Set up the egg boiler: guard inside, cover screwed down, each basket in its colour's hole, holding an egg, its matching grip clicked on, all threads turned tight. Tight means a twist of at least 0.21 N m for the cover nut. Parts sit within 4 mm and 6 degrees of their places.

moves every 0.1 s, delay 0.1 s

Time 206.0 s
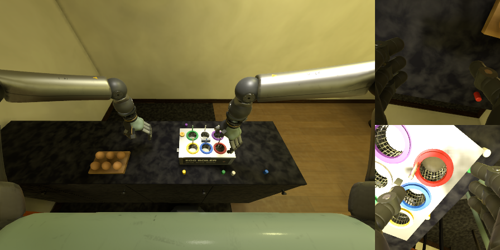C551 R548631332500600501561501421077t500451645i523546647m500546647r477547646e611530303 L433645347500600500402500480078t500549645i523453647m500454647r477454647e387537302 E500552

R538516499e523508483
R532527499
R521527499
R509523499
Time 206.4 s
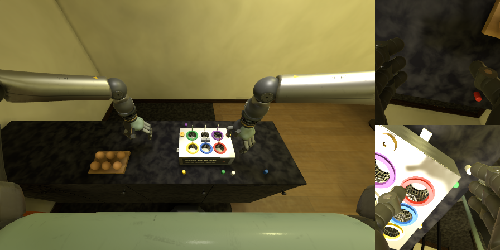C551 R562638332500600500561500421077t500451645i523546647m500546647r477547646e618536297 L433645347500600500402500480078t500549645i523453647m500454647r477454647e387537302 E500552

R502515499
R500507499
hold
R500501498
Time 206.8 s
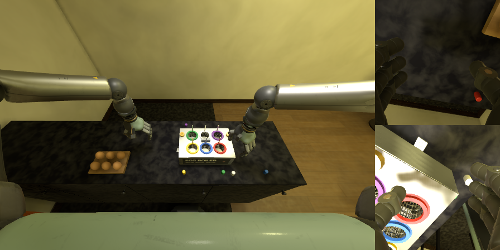C551 R564643332500600500561500421077t500451645i523546647m500546647r477547646e619538297 L433645347500600500402500480078t500549645i523453647m500454647r477454647e387537302 E500552

hold
Lt500501500i500498500m500498500r500497500
Lt500507502i500485500m500492501r500485500
Lt500514502i500471497m500483501r500471497
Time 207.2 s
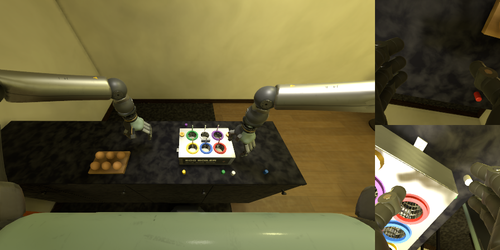C551 R564643332500600500561500421077t500451645i523546647m500546647r477547646e619538298 L433645347500600500402500480079t500550645i523452647m500453647r477452647e387537302 E500552

Lt500522500i500459490m500477500r500459490
Lt500520499i500464486m500481499r500463486
Li500475487r500475487
Li500486490m500496499r500486490
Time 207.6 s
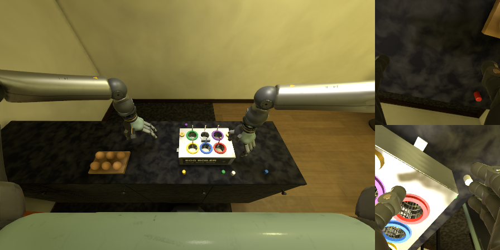C551 R564643332500600500561500421077t500451645i523546647m500546647r477547646e619538298 L433645347500600500402500480125t500571646i523409637m500428647r477408637e387537302 E500552

Lt500503499i500492494r500492494
hold
R503501501500501500500 L497502496500502499500t500498499m500503500
R510501506500502500500 L491504491500507499500t500494500m500506500
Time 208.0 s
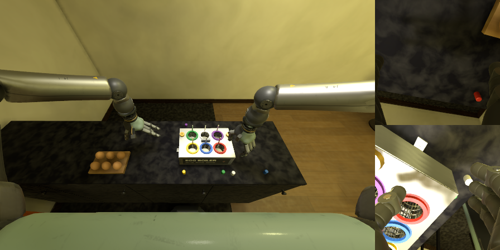C551 R564643332500600500561500420077t500451645i523546647m500546647r477547646e619538297 L433645347500600500402500481126t500575645i523399631m500427647r477397629e386537301 E500552

R520501511500504500500 L484506484500513499500t500491500m500509500e482509486
R529501517500505500500 L477508477500517499500t500490500m500510500e475512479
R537502521500505500500 L470511471500520499500t500490500m500511500e470513472
R542502525501505499500 L467512468500521498500t500492500m500511500e468514466
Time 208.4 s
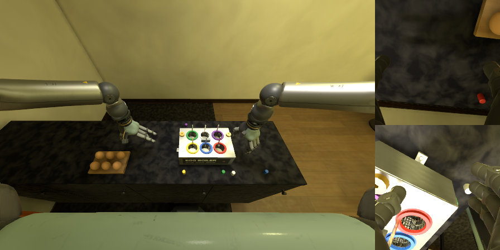C551 R574643338500600499556500417077t500451645i523546647m500546647r477547646e623539294 L425648339501600500400501501109t500565646i523398630m500438647r477397629e376541292 E500552

R544503527501506499500 L465514467500520498500t500494500m500511500e470517463
R544502527500506500500 L464513467500520499500t500494499m500511500e471515460
R542503525500505500500e501508501 L465513468500521499500t500494499m500511500e478513462
R537502522501505500500 L470511472500521499500t500493499m500511500
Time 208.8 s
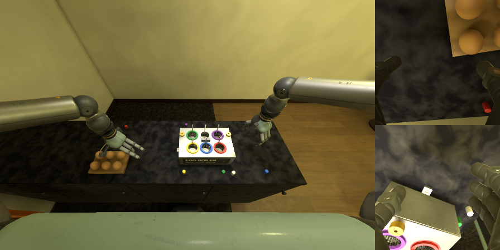C551 R594645351500600500548500412077t500451645i523546647m500546647r477547646e624541293 L409654324503600499406503533088t500557645i523398630m500451647r477397629e363549274 E500552

R530503516500505499500 L477509478500518499500t500492500m500511500
R522501513500504499500 L483506484499515499500t500491500m500510500e492508482
R513502507500503500500 L490505490499511500500t500491500m500505500
R505501502 L496503495500505500500t500491500m500504500
